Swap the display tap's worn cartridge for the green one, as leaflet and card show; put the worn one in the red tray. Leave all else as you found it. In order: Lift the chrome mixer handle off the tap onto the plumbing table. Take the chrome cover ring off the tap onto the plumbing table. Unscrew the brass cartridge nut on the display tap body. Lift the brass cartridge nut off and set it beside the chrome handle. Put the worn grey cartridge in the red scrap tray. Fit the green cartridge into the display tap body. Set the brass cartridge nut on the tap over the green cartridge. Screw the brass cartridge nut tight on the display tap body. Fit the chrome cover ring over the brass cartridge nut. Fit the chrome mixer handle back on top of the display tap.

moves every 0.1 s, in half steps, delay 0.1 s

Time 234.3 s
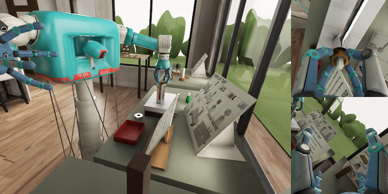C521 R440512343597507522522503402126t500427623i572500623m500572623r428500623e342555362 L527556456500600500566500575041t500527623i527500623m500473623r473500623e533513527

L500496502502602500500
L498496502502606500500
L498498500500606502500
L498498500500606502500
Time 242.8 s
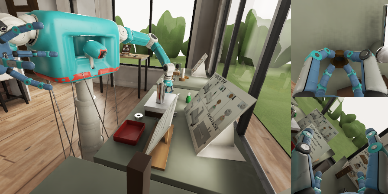C521 R440512342597507522522503402126t500427623i572500623m500572623r428500623e342555362 L548603525500600500600500499029t500521621i520500622m500479622r480500621e513505570

hold
Lt500476486i465501475m500535476r534501477
L500500500t500491496i486500494m500514494r513500494
L500498500t500501500i501500500m500499500r500500501
Lt500502500i502500500m500498500r498500500
L498494498t500503500i503500500m500497500r498500500
L498468500t500503500i503500500m500497500r497500500
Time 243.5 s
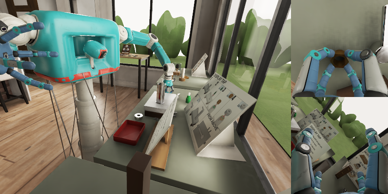C521 R440512343597507522522503402126t500427623i572500623m500572623r428500623e342555362 L548602525500600500600500499033t500524622i523500623m500477622r477500622e513504570

L500440498500500498500t500508500i509500500m500492500r492500500
L493422485500502486500t500506501r492500501
L489414467499504472500t500505501m500494501
L484406452498506464500
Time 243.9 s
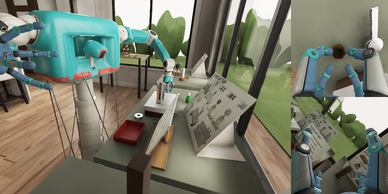C521 R440512343597507522522503402126t500427623i572500623m500572623r428500623e342555362 L547592523505600500600495498046t500530622i529500623m500471622r472500622e512497573

L481400442498508460500
L478398439496510464500r499500500
L477400435496510472500t500496500i497500500m500504500r504500500
L479404431493512483500t500489500i489500500m500512500r511500500
